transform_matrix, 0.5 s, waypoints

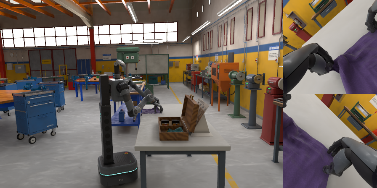R 530 -82 817, 3 0 -100, 98 -19 3, 43, tips 17 17 123, 26 77 125, 6 77 124, -13 40 66. L 583 124 852, 4 -1 -100, -95 32 -4, 0, tips 17 -47 120, 24 -55 124, 6 -53 123, -14 -43 56. Base. Camera -395 -2453 1429, 28 95 -15, 96 -29 -3
right matrix: 0.194 0.981 0.026 0.530 0.981 -0.194 0.002 -0.082 0.007 0.025 -1.000 0.817; gripper: 0.043; thumb: 0.017 0.017 0.123; index: 0.026 0.077 0.125; middle: 0.006 0.077 0.124; ring: -0.013 0.040 0.066
left matrix: -0.324 -0.945 0.038 0.583 -0.946 0.324 -0.010 0.124 -0.003 -0.039 -0.999 0.852; gripper: 0.000; thumb: 0.017 -0.047 0.120; index: 0.024 -0.055 0.124; middle: 0.006 -0.053 0.123; ring: -0.014 -0.043 0.056
base: 0.000 0.000 0.000

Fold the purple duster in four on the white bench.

right matrix: 0.194 0.981 0.026 0.530 0.981 -0.194 0.002 -0.082 0.007 0.025 -1.000 0.815; gripper: 0.033; thumb: 0.017 0.018 0.123; index: 0.026 0.076 0.124; middle: 0.006 0.076 0.125; ring: -0.013 0.040 0.067
left matrix: -0.324 -0.945 0.038 0.584 -0.946 0.324 -0.010 0.124 -0.003 -0.039 -0.999 0.852; thumb: 0.020 -0.062 0.113; index: 0.023 -0.045 0.120; middle: 0.006 -0.046 0.119; ring: -0.013 -0.042 0.057
